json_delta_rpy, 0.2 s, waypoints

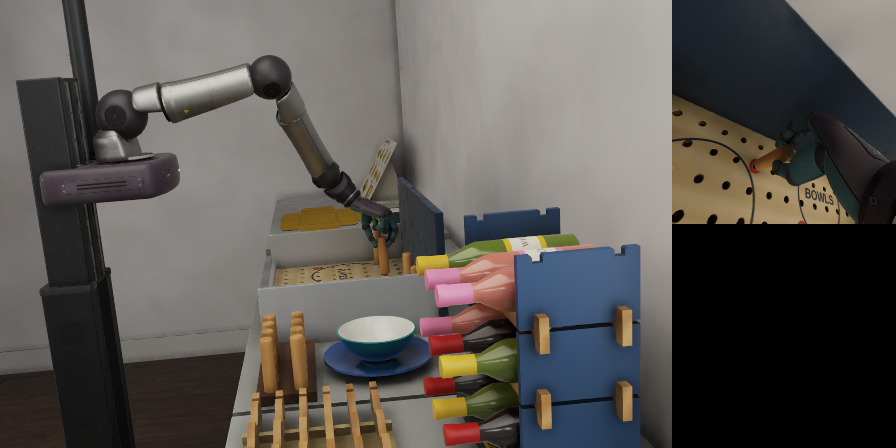R 653 194 133, 10 -2 -99, 98 -16 10, 17, tips 15 29 124, 24 61 125, 6 62 125, -10 43 56, -22 42 51. Base. Camera 497 -1664 556, 2 98 -19, 100 -4 -8

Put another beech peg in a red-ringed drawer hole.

{"arm": {"position": {"x": -0.3, "y": -0.2, "z": -8.3}, "rotation": {"roll": 0.5, "pitch": 0.1, "yaw": -0.8}, "grip": 0.02, "thumb": {"thumb_x": 0.5, "thumb_y": 14.0, "thumb_z": -4.0}, "index": {"index_x": -0.5, "index_y": -6.5, "index_z": -1.9}, "middle": {"middle_x": 0.7, "middle_y": -6.8, "middle_z": -2.2}, "ring": {"ring_x": -0.1, "ring_y": 0.3, "ring_z": -0.2}, "little": {"little_x": 0.6, "little_y": -1.0, "little_z": 0.8}}, "base": {"forward": -0.1, "left": 0.1, "turn_left": 0.0}}
